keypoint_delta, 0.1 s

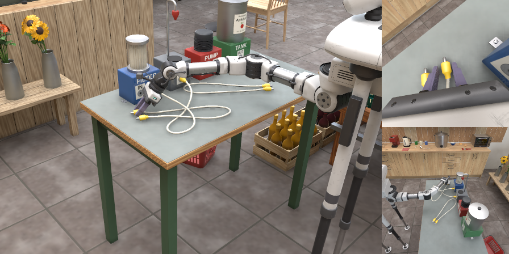R -208 877 1565, -60 79 -14, -24 -1 97, 32. Camera 894, 1 52 85, 100 -2 0

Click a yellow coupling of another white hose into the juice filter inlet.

R500501500492499531507499469
